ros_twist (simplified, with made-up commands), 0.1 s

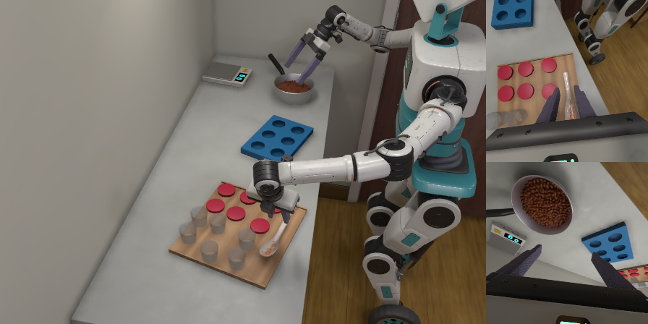R 531 -214 160, 50 29 -82, -50 86 0, 128. L 447 502 98, -9 -41 -91, -98 21 0, 36. Base. Camera 313 1484 1091, 18 -75 -63, -97 -24 1

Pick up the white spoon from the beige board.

right_twist: {linear: {x: 0.000, y: 0.000, z: 0.000}, angular: {x: 0.00, y: 0.00, z: 0.00}}
right_gripper: {position: 0.128}
left_twist: {linear: {x: 0.000, y: 0.001, z: -0.039}, angular: {x: 0.00, y: 0.00, z: 0.00}}
left_gripper: {position: 0.036}
cmd_vel: {linear: {x: 0.000, y: 0.000}, angular: {z: 0.00}}
